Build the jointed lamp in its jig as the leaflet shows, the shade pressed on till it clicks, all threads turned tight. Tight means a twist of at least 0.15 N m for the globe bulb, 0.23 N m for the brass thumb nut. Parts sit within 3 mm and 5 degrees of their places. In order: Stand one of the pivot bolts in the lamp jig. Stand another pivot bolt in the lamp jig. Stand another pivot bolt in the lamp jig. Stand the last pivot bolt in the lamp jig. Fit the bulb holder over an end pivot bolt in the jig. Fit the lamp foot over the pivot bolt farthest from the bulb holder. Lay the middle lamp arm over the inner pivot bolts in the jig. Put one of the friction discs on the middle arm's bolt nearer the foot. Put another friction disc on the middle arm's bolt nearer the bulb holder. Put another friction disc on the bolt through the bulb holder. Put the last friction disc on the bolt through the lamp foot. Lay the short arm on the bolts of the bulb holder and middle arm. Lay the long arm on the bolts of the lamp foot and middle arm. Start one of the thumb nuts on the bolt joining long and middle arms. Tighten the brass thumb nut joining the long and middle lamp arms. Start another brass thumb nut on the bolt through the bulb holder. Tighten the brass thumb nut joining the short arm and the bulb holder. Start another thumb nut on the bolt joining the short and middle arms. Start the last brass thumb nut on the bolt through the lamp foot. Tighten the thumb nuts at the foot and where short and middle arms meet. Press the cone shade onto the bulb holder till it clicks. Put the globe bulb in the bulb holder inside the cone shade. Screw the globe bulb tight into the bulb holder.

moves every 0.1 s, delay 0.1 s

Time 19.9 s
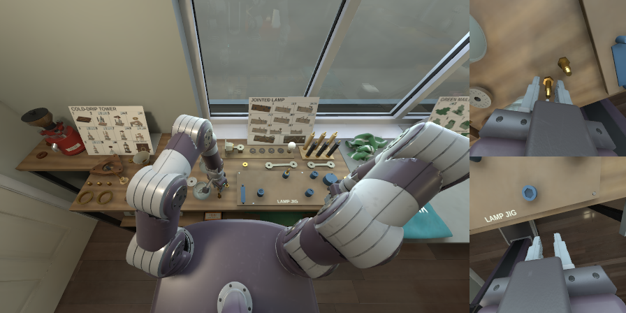C554 R603671312500600500600500496026e577554289 L477703341500600500577500436032e471578323 E500554

hold
L499499499500500500468
hold
hold
hold
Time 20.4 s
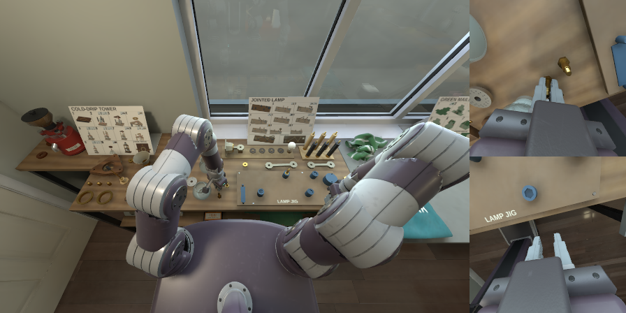C554 R603671312500600500600500496026e577554289 L477703341500600500577500436011e471578323 E500554

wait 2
L499491499
L500480499
L506467498500502500500
L513458496500504500500
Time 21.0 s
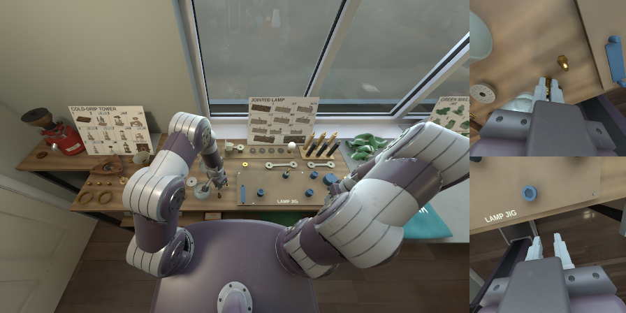C554 R603671312500600500600500496026e577554289 L478695341500600501576500435011e471571319 E500554

L525458495500505500500
L535464494499505500500
L544472494499506500500
L550480493499506500500
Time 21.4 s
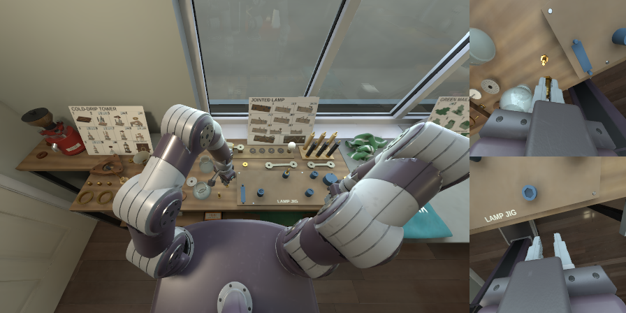C554 R603671312500600500600500496026e577554289 L492680340499600501571501430011e477561309 E500554

R499499499 L553487492499505499500
L554492492500505499500
L554497492500505499500
L553502492500505499500
